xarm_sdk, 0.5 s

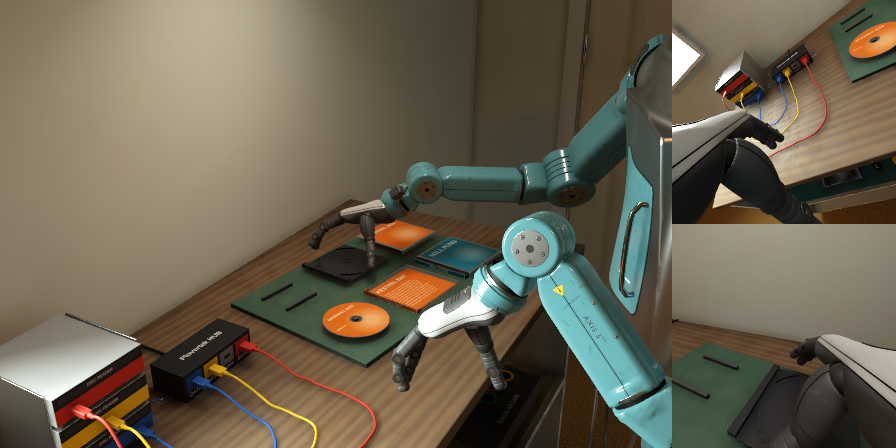R 621 -263 48, 31 52 -79, 90 -44 6, 96, tips 15 -26 115, 21 120 116, 4 120 117. L 371 241 133, -6 0 -100, -100 0 6, 96, tips 15 12 123, 21 -106 124, 4 -106 125. Base. Camera 337 1021 678, 20 -90 -39, -98 -21 -3
right.set_servo_cartesian([621.4, -263.1, 47.9, 175.8, -37.2, 66.3])
right.set_gripper_position(850)
right.move_thumb(15.5, -25.8, 115.1)
right.move_index(21.1, 119.6, 115.7)
right.move_middle(4.2, 120.0, 116.7)
left.set_servo_cartesian([371.3, 241.2, 133.0, 176.3, 0.0, -90.0])
left.set_gripper_position(850)
left.move_thumb(15.1, 12.0, 123.1)
left.move_index(21.2, -105.7, 124.2)
left.move_middle(4.1, -106.2, 125.3)
base.move(0.0, 0.0, 0.0)

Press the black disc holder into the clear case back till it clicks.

right.set_servo_cartesian([632.7, -267.6, 48.5, 175.2, -37.7, 66.5])
right.move_thumb(15.4, -25.9, 115.0)
right.move_index(21.0, 119.2, 115.3)
right.move_middle(4.2, 120.4, 117.0)
left.set_servo_cartesian([371.1, 241.3, 132.9, 176.3, 0.0, -90.0])
